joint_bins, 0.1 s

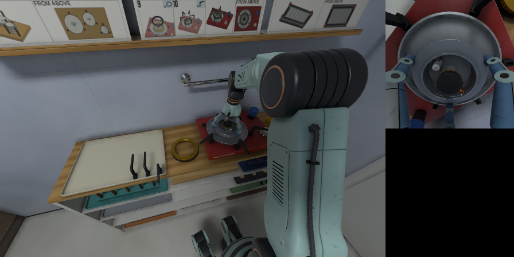R joints 23 20 90 5 60 -36, 464 -195 89, -1 0 -100, 98 19 -1, 136, tips 0 -78 147, 66 37 147, -65 38 147. Torso joints 151. Base. Head -23 45. Camera 58 179 584, 65 -27 -71, -39 -92 0

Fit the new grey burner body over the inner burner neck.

128 129 129 128 127 128 218 128 128 128 128 128 128 128 128 128 128 128 128 128 128 128
